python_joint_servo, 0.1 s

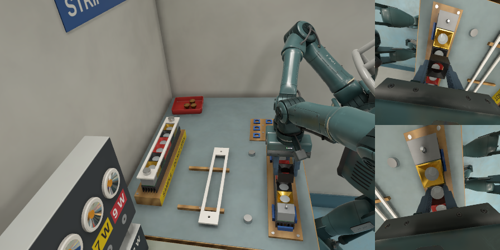R joints 140 29 -120 127 -55 66 172, 311 -93 63, 0 0 -100, -100 6 0, 28. L joints 148 16 -119 114 -38 67 158, 318 28 121, 0 -1 -100, 100 -7 0, 42. Torso joints 221. Base. Camera 440 645 715, 19 -81 -56, -98 -15 -12
right.servo_j([2.442, 0.498, -2.102, 2.215, -0.954, 1.146, 3.007])
right.gripper.move(0.028)
left.servo_j([2.587, 0.274, -2.076, 1.985, -0.667, 1.173, 2.755])
left.gripper.move(0.042)
torso.move(0.221)
base.move(0.000, 0.000, 0.000)

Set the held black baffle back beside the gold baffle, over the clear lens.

right.servo_j([2.437, 0.499, -2.104, 2.210, -0.949, 1.147, 3.008])
right.gripper.move(0.043)
left.gripper.move(0.032)
